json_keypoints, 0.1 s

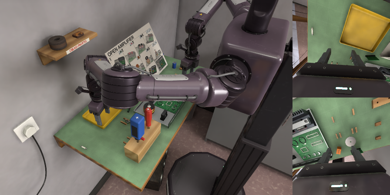R 307 -188 88, 0 1 -100, -24 -97 -1, 66. L 521 297 92, 0 0 -100, 19 -98 0, 66. Base. Camera 33 731 804, 37 -62 -69, -86 -51 -1
{"right": {"points": [306.7, -189.1, 208.1, 317.0, -146.5, 88.4, 296.6, -229.8, 87.7]}, "left": {"points": [521.4, 297.3, 212.3, 528.9, 254.7, 92.3, 512.9, 339.5, 92.3]}, "base": [0.0, 0.0, 0.000]}

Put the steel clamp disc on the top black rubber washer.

{"right": {"points": [296.4, -223.8, 183.6, 304.4, -182.1, 63.4, 287.7, -266.2, 63.8]}, "left": {"points": [521.3, 296.8, 212.5, 528.8, 254.2, 92.5, 512.8, 339.0, 92.4]}, "base": [-0.1, -0.1, 0.000]}
